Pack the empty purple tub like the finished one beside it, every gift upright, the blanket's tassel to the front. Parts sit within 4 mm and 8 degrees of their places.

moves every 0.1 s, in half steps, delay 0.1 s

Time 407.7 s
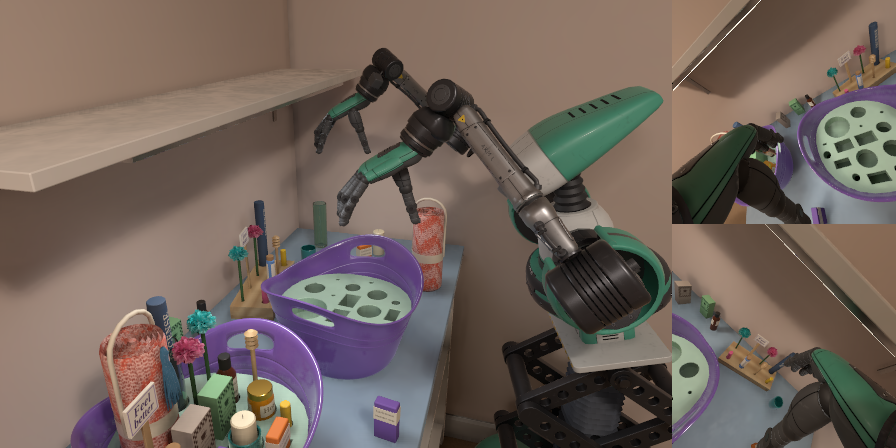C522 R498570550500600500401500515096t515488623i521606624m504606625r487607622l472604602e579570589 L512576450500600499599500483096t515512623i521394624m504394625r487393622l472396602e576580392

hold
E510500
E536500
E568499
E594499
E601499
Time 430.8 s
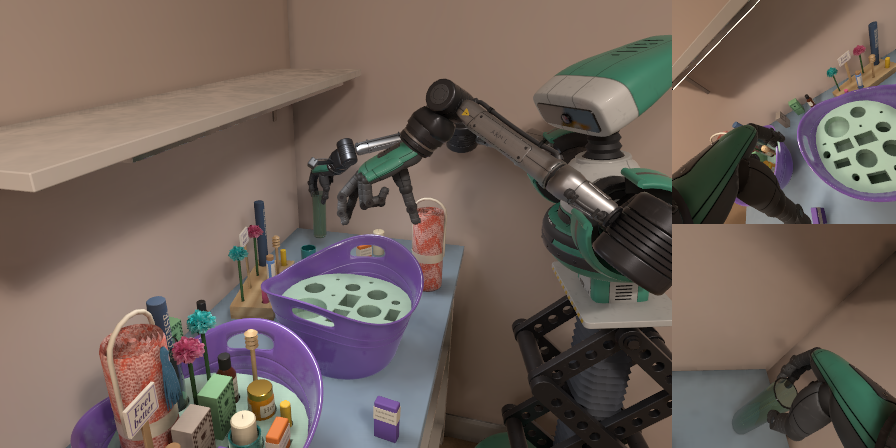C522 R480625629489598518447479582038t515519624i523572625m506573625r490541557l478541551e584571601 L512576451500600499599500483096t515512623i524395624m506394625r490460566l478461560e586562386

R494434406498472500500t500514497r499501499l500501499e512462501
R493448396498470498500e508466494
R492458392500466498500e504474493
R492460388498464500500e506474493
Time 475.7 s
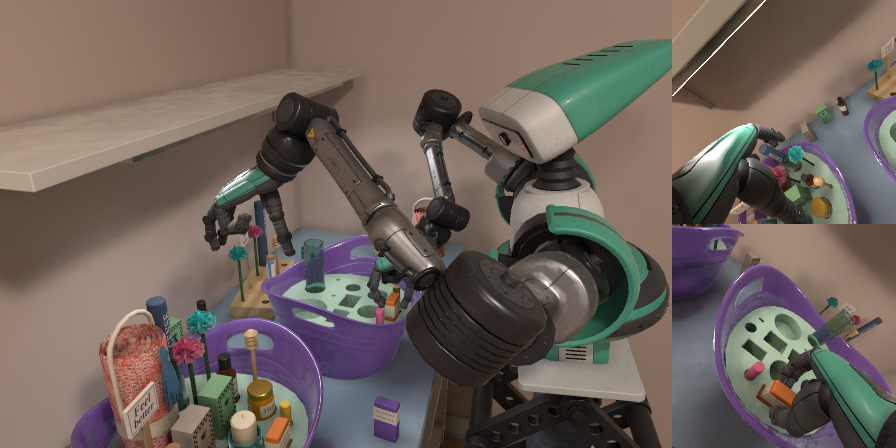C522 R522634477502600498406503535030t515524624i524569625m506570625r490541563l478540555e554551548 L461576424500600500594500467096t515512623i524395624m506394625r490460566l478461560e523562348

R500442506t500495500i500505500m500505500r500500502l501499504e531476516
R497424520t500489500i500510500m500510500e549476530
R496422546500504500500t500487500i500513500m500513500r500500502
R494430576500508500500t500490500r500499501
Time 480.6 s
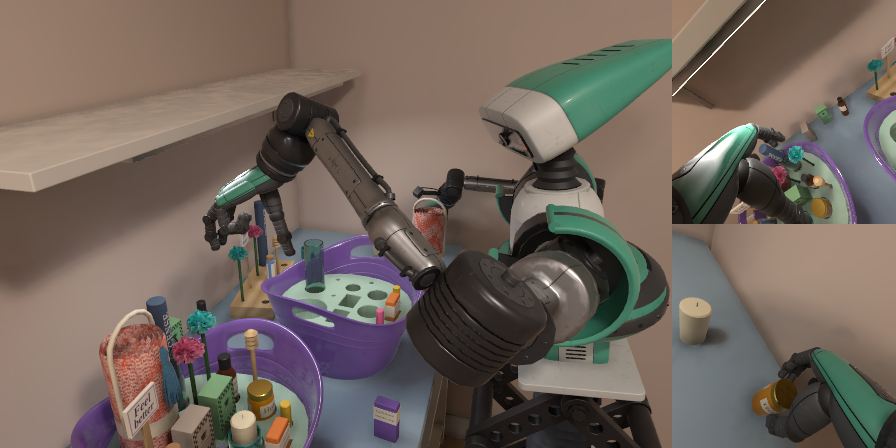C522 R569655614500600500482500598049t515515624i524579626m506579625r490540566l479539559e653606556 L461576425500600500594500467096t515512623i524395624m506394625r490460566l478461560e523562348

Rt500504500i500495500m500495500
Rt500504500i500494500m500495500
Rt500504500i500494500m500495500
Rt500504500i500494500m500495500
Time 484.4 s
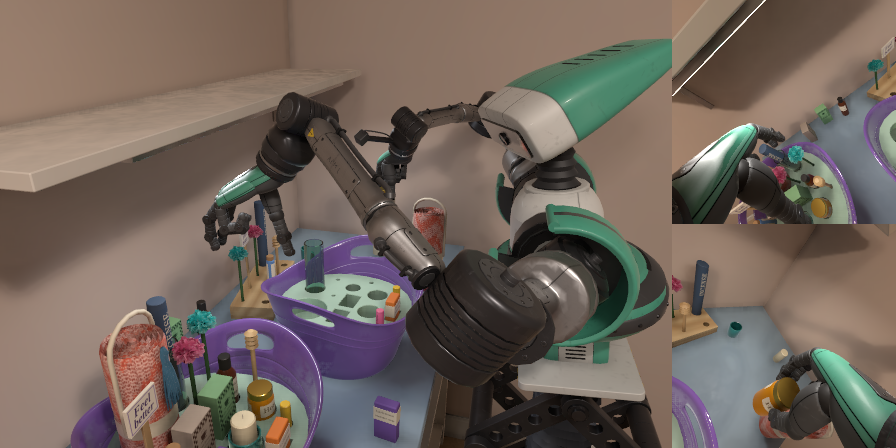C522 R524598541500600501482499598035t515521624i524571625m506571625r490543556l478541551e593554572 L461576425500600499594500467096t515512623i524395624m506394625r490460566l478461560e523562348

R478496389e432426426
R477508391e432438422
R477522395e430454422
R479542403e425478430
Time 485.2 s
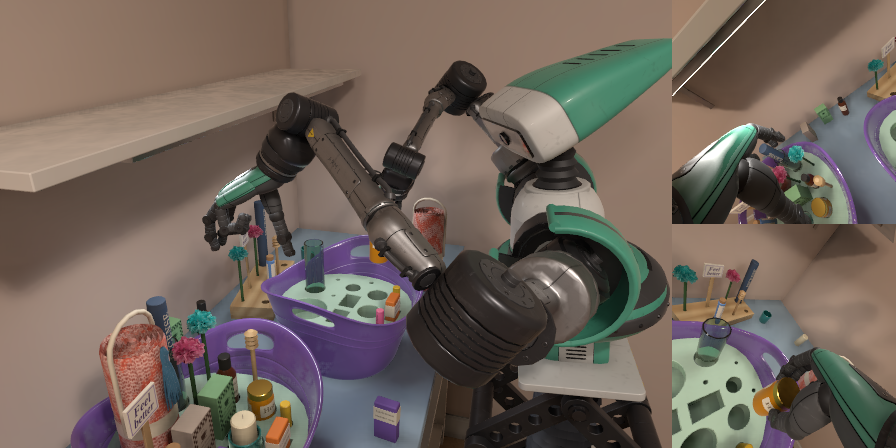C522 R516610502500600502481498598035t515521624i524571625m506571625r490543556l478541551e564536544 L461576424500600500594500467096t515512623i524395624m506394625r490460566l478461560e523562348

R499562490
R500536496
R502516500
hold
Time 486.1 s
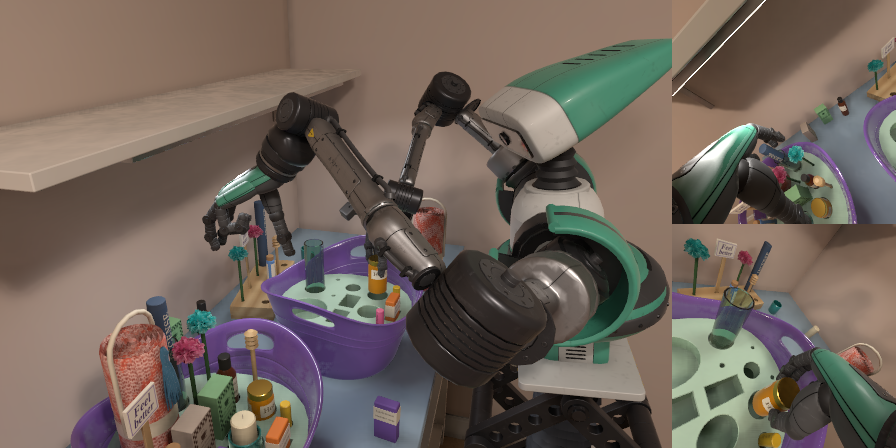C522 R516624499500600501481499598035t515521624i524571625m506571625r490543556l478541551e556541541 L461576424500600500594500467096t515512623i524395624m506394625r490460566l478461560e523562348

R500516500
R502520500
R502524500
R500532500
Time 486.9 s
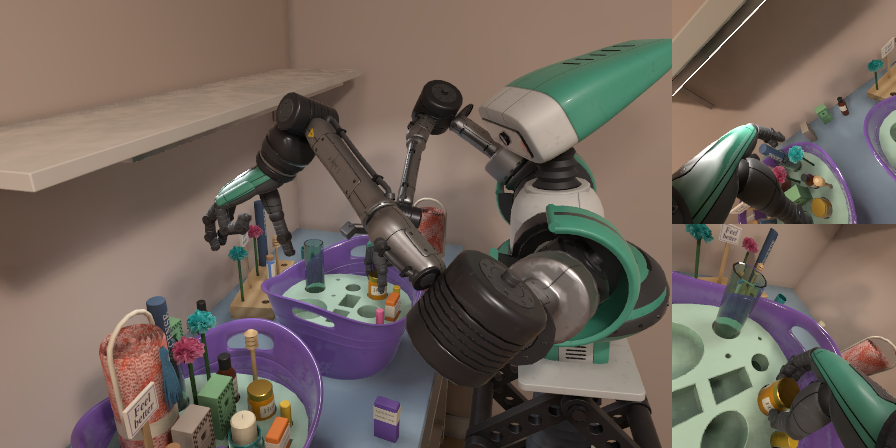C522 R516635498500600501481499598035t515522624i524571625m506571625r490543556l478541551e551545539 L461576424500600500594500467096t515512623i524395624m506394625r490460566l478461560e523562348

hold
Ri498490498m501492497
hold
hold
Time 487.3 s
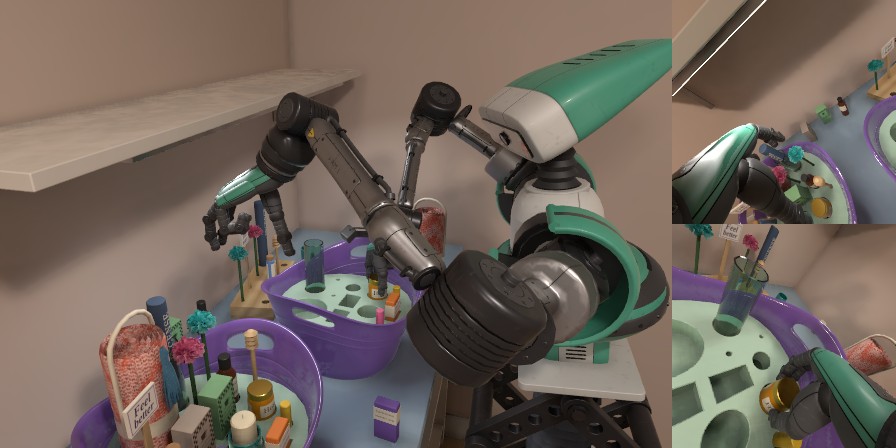C522 R516636498500600501481499598035t515521624i524571625m506571625r490543556l478541551e551546539 L461576424500600500594500467096t515512623i524395624m506394625r490460566l478461560e523562348

R500500500t500509499i499495499m500496499
Rt500501500i501500500m499500500
Rt500499500i500501500m499501500
Rt500499500i500502500m499502500
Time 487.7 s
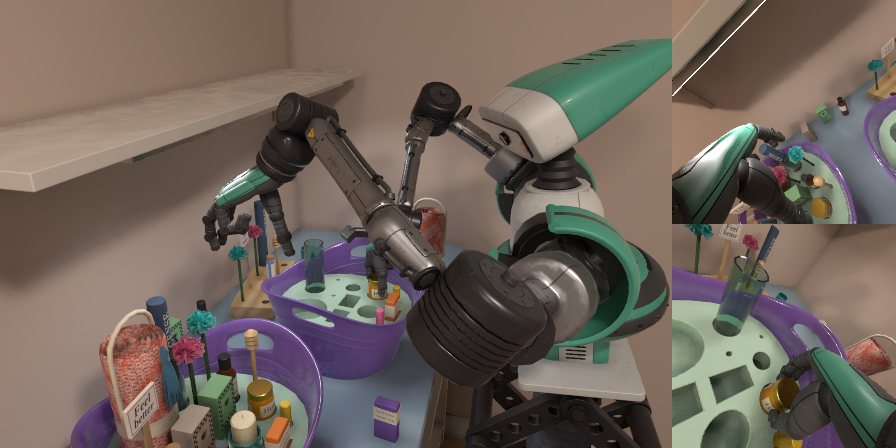C522 R516636499500600501481499598037t515520624i524572626m506572625r490543556l478541551e551546539 L461576424500600500594500467096t515512623i524395624m506394625r490460566l478461560e523562348

Rt500498500i500502500m500502500
Rt500498500i500503500m500503500
Rt500493500i500508500m500508500r500498504l500500502
Rt500494500i500507500r500499503l500499503
Rr500498507l501498506
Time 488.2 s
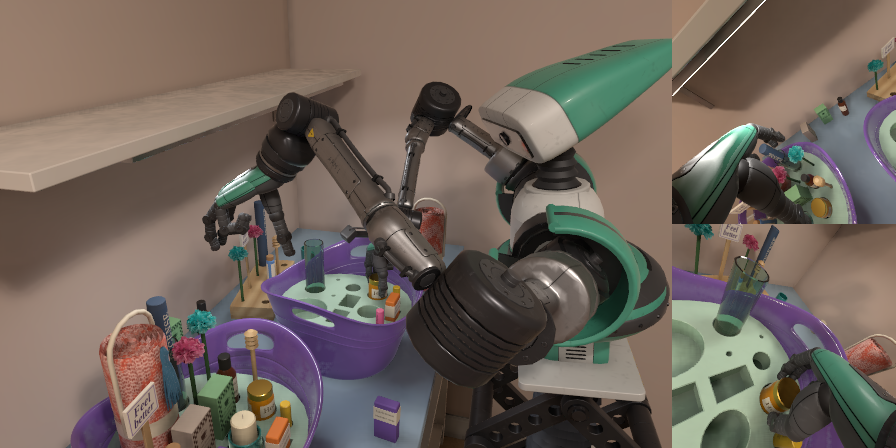C522 R516636498500600501481499598047t514516624i524578626m506578625r490542558l478541552e551546539 L461576424500600500594500467096t515512623i524395624m506394625r490460566l478461560e523562348

Rr500500504l501498505
Rm501500500r500500504l500500503
Rr500500502l500500502
R500486500r500500502l500500502e506490496
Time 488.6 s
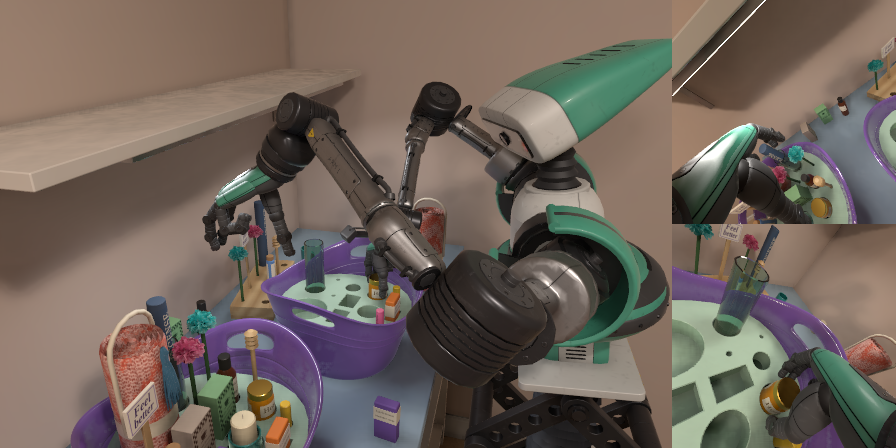C522 R516636498500600501481499598053t514513624i524581626m506581625r490541563l478540557e551546539 L461576424500600500594500467096t515512623i524395624m506394625r490460566l478461560e523562348

R500464500e514482497
R500440502t501495500i500505500m500505500r500500502e526474505
R498422506r500499501e533470512
R491412522r500499501
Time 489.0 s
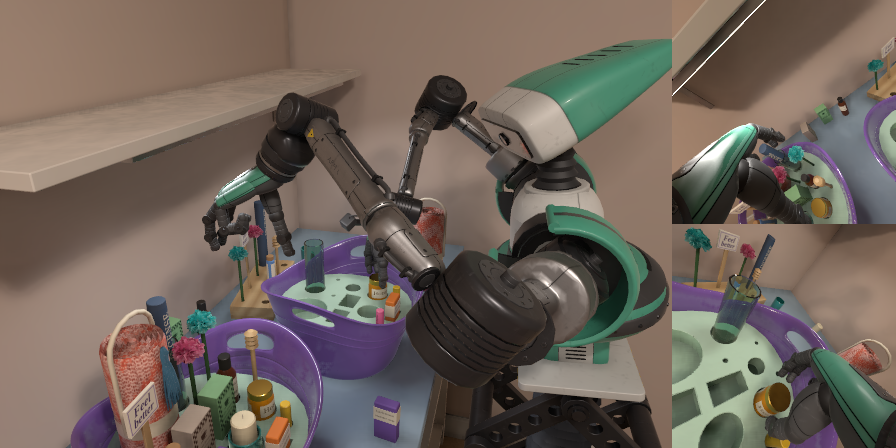C522 R515625499500600501481499598060t515509624i524584626m507584625r490541565l478539559e556541540 L461576424500600500594500467096t515512623i524395624m506394625r490460566l478461560e523562348

R478412543t500498500
R463430568
R451454590
R447480601502498498500
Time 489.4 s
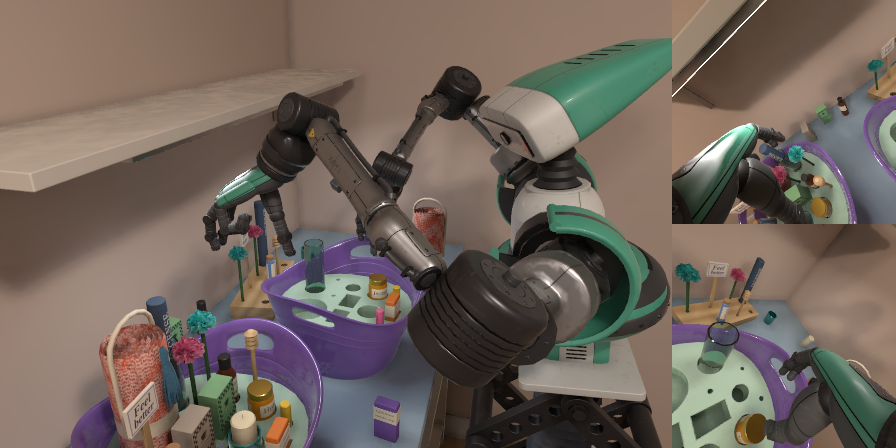C522 R510612508500600501481499598063t515507624i524586626m507586625r490540566l478539559e563538546 L462576424500600500594500467096t515512623i524395624m506394625r490460566l478461560e523562348

R445498605502494500500e528520539
R445512605502492500500e522524537
R445518603500492502500e518526535
R447526603500492502500e512528531
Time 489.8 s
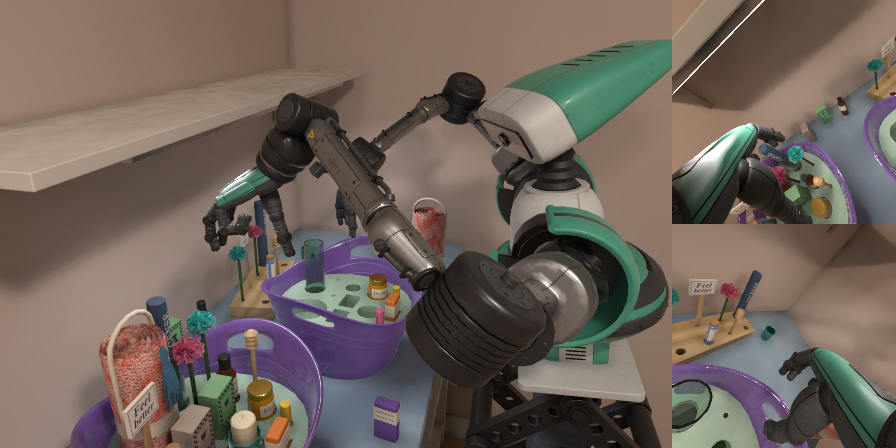C522 R499612530501600501477499597063t515507624i524586626m507586625r490540566l478539559e569543555 L461576424500600500594500467096t515512623i524395624m506394625r490460566l478461560e523562348

R451534604500492502500e508542534
R455542604502492502500e506554538
R459544602502492502500e506560538
R461548602500492502500e506560534
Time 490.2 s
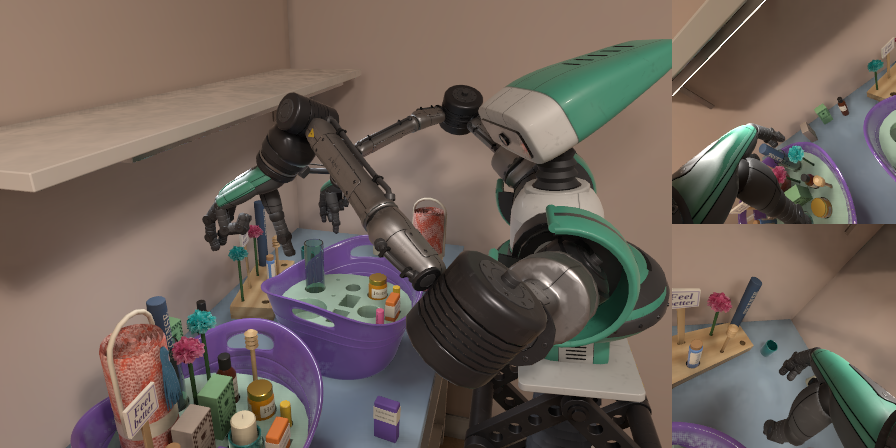C522 R489618550501600501472500596063t515507624i524586626m507586625r490540566l478539559e571551562 L461576424500600500594500467096t515512623i524395624m506394625r490460566l478461560e523562348

R463548604500492502500
R463548604500494502500
R463546602502494502500
R461548600502494502500e486550509
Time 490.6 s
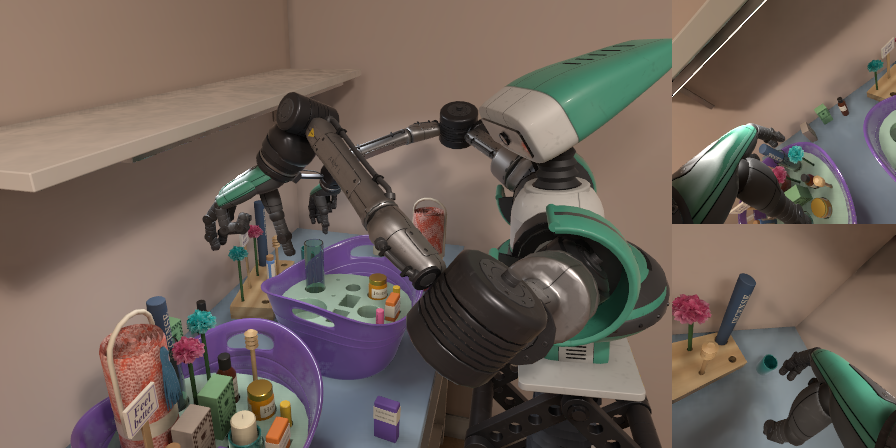C522 R481627571501600500467500595063t515507624i524586626m507586625r490540566l478539559e572561568 L461576425500600500594500467096t515512623i524395624m506394625r490460566l478461560e523562348

R461552600e478548503
R465560594500498502500
R468564584500498502500
R475562563
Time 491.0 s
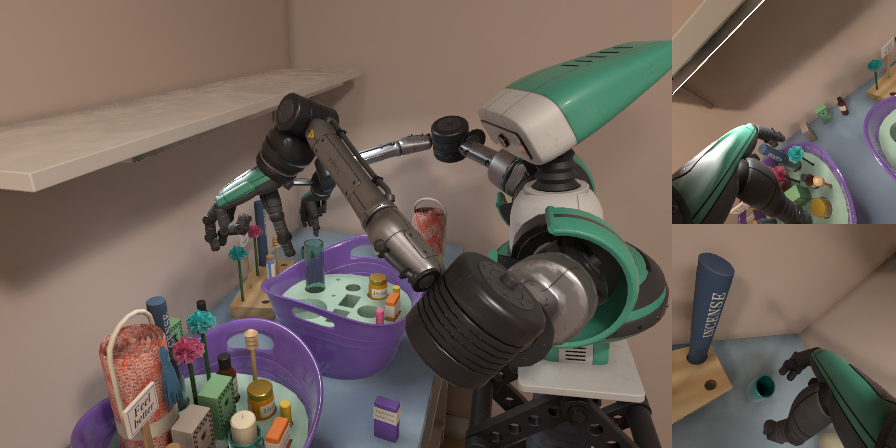C522 R474638591501600500465500594063t515507624i524586626m507586625r490540566l478539559e568570568 L461576425500600500594500467096t515512623i524395624m506394625r490460566l478461560e523563348

R482554537
R489538513
R496518502
hold
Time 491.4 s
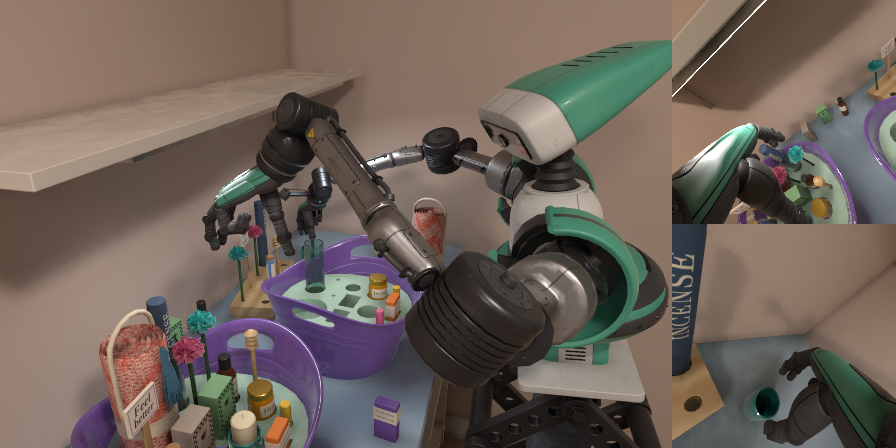C522 R471648599500600500465500594063t515507624i524586626m507586625r490540566l478539559e563577566 L461576425500600500594500467096t515512623i524395624m506394625r490460566l478461560e523563348

R500500498
hold
R500504498
R500522498
R502542496t500504500i500498500m500497500
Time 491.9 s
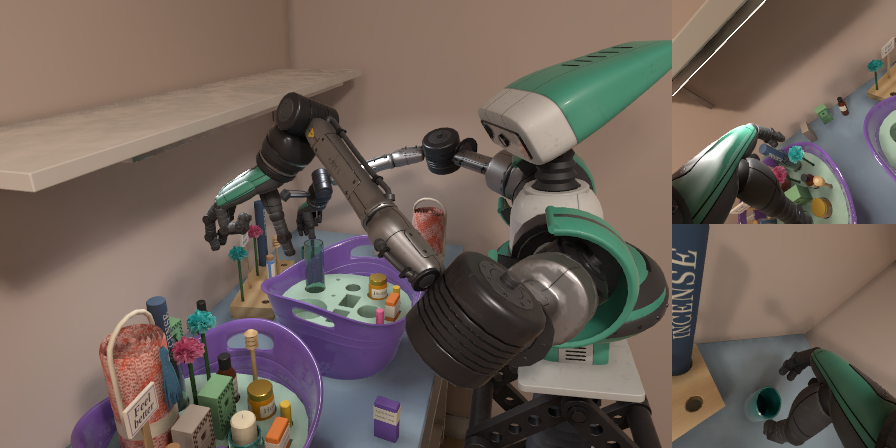C522 R471648598500600500465500594063t515507624i524586626m507586625r490540566l478539559e563577566 L461576424500600500594500467096t515512623i524395624m506394625r490460566l478461560e523563348

R502548496t500506500i500495500m500495500
R502542498e490512494
R502526498t500505500i500495500m500495500
Rt500504500i500495500m500495500
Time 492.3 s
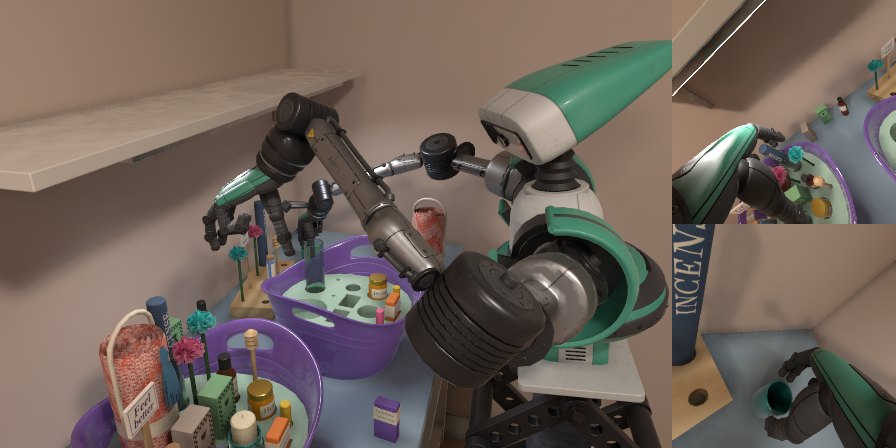C522 R471658598500600500465500594054t515512624i524581626m507581625r490540566l478539559e561580565 L461576425500600499594500467096t515512623i524395624m506394625r490460566l478461560e523562348

Rt500504500i500495500m500495500
Rt500504500i500495500m500495500
Rt500504500i500494500m500495500
Rt500504500i500494500m500495500
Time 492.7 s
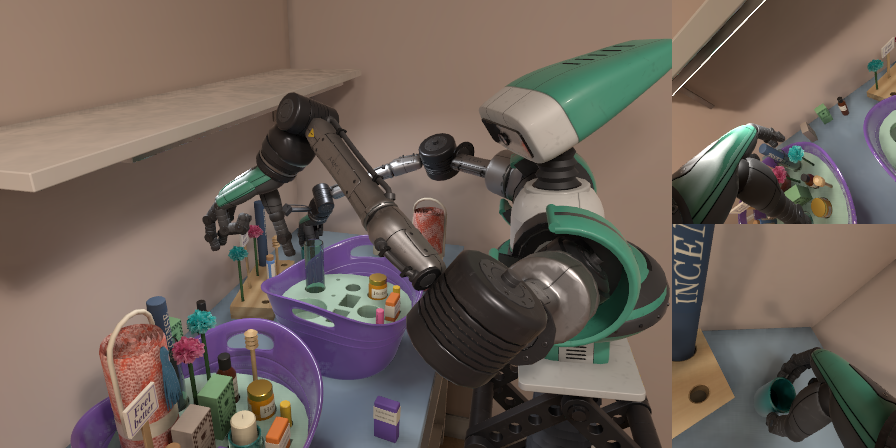C522 R472658598500600500465500594044t515516624i524576626m507576625r490540566l478539559e561581565 L461576424500600500594500467096t515512623i524395624m506394625r490460566l478461560e523562348

R500498500t500502500i499498500m500499500
R500496500t500509499i499497499m500498499r500500498l501500499
R500488500t501515497i499495498m499496498r500500497l501500497
R500478500t501515497i499494498m499494498
R500474500t501515497i499491498m500492498r500500497
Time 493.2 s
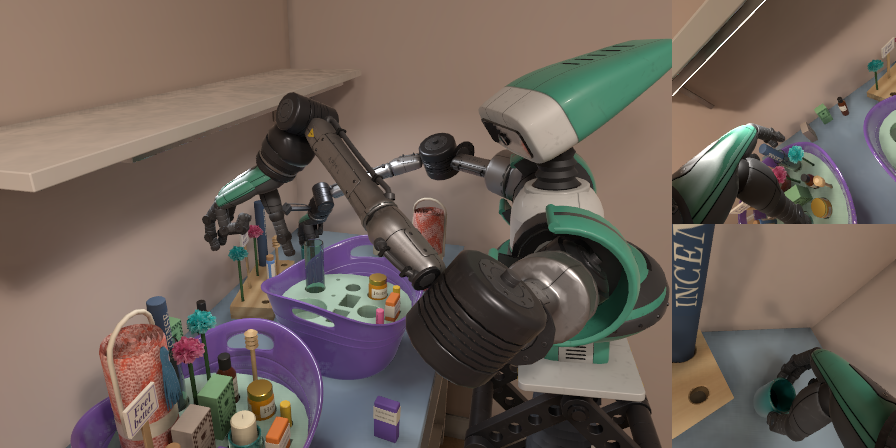C522 R471657598500600500465500594041t515518624i524575625m506574625r490540564l479539557e561580565 L461576424500600500594500467096t515512623i524395624m506394625r490460566l478461560e523562348

R500476500t501514498r500500497l501500498
R500484500i499491499l501500498
Rr500500497l500500498
Rl500500498
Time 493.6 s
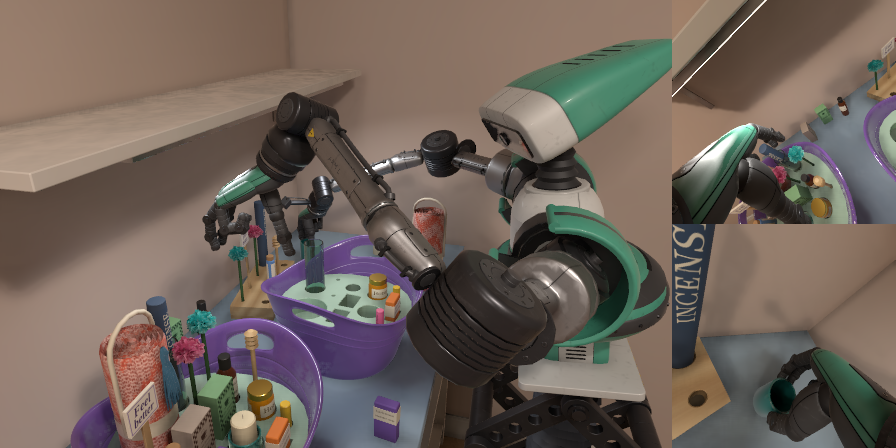C522 R471653598500600500465500594041t515518624i524574625m507574625r490540561l479539555e562579566 L461576424500600500594500467096t515512623i524395624m506394625r490460566l478461560e523562348

hold
Rr500501498l500501498
R502488494
R505468484
R508446464r499501498l500501499
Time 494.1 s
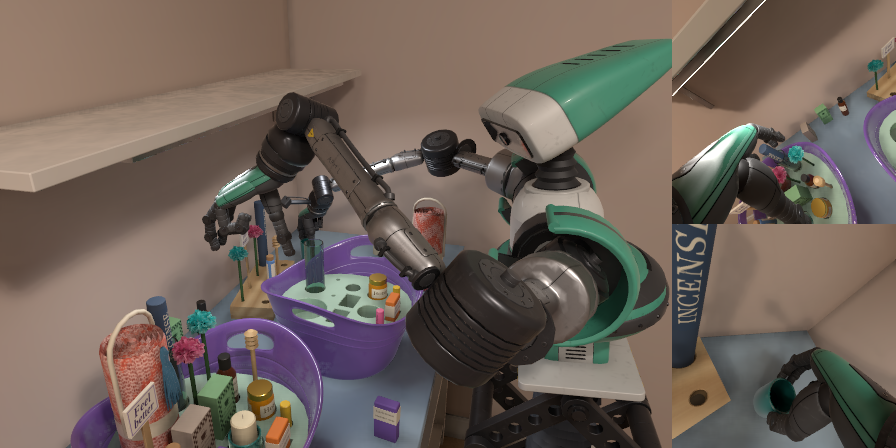C522 R472652597500600500465500594041t515518624i524574625m507573625r490541558l479540552e562578566 L461576425500600500594500467096t515512623i524395624m506394625r490460566l478461560e523562348

R513430441
R516422423e522450505
R518420415
R521424411t501516497r500502499l500501499
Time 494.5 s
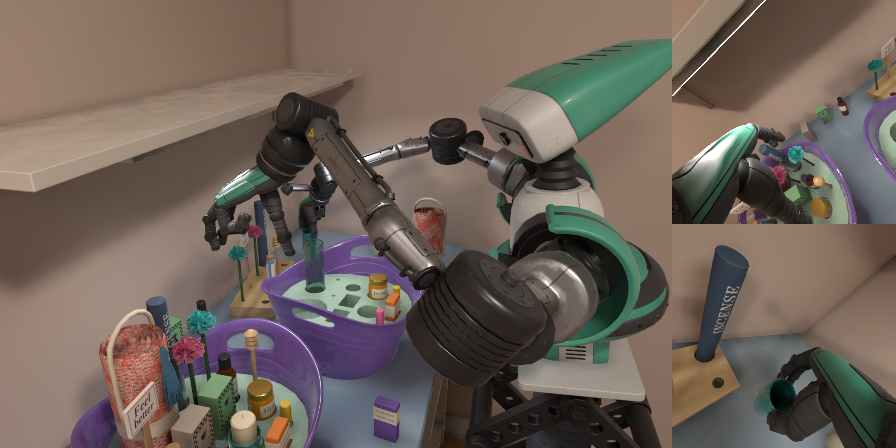C522 R474638585499600500465499594041t515518624i524574625m507573625r490542556l478541551e567571568 L461576425500600500594500467096t515512623i524395624m506394625r490460566l478461560e523562348

R521428409
R523430407
R523432405
R523434403e497462484
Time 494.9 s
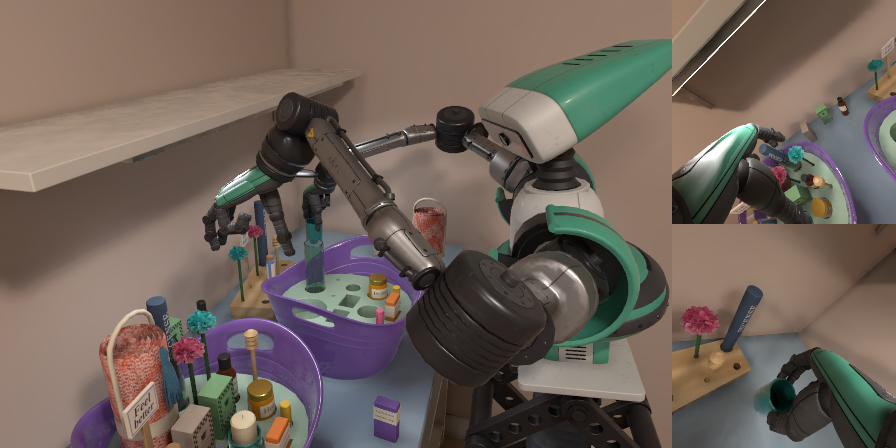C522 R479623567499600501465499594041t515518624i524574625m507573625r490543555l478542550e570563567 L461576425500600500594500467096t515512623i524395624m506394625r490460566l478461560e523562348

R525438401e493460480
R527442399e491462478
R529448397498500498500e487466475
R531454393
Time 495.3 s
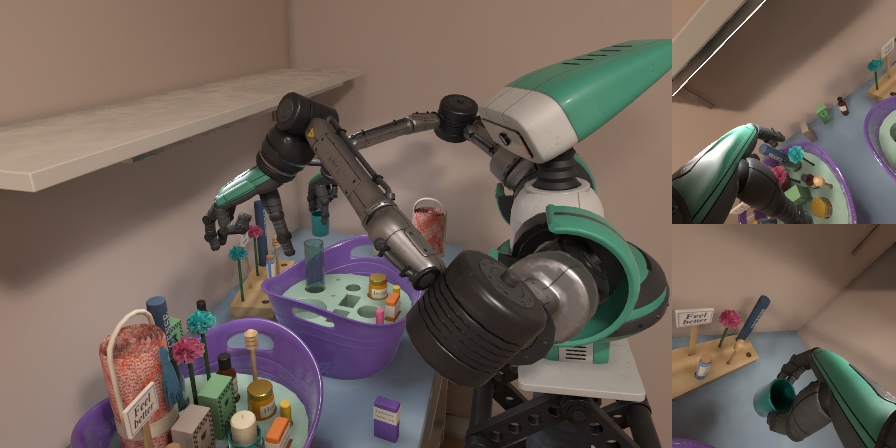C522 R484611547499600501465499594041t515518624i524574625m507574625r490543555l478542550e569556564 L461576424500600500594500467096t515512623i524395624m506394625r490460566l478461560e523562348

R536462392
R540476390
R542488390e474476465
R544500390e470476458
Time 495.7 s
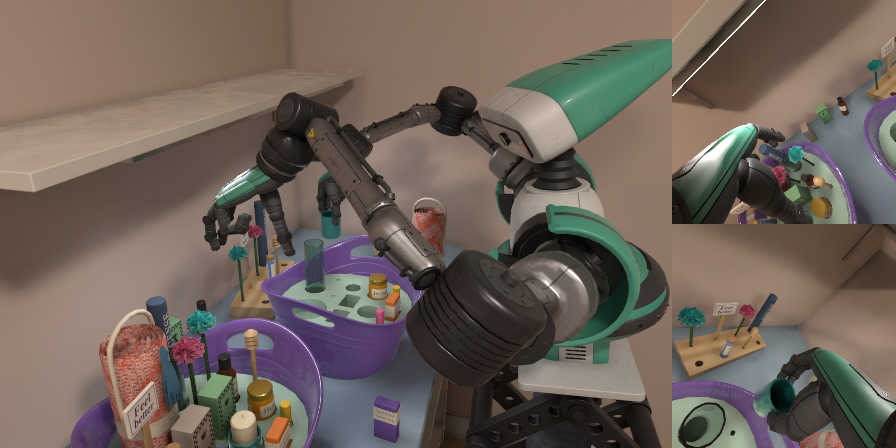C522 R491605526499600500465499594041t515518624i524574625m507574625r490543555l478542550e566550559 L461576424500600499594500467096t515512623i524395624m506394625r490460566l478461560e523562348

R546510390498500498500e468476454
R546518390e469468442
R546522392e469468436
R545526394e463480434
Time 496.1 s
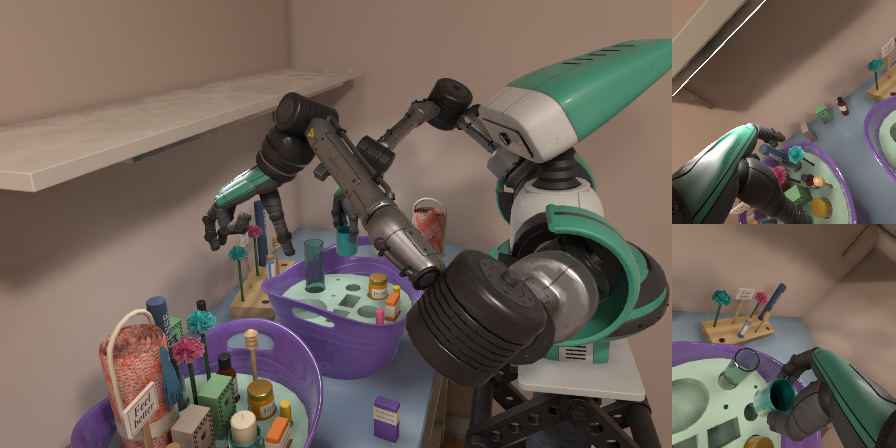C522 R500607504500600500465500594041t515518624i524574625m507573625r490543555l478542550e560545549 L461576425500600499594500467096t515512623i524395624m506394625r490460566l478461560e523562348

R543530396e463484430
R537534412e467488434
R527538435
R518542461498500498500
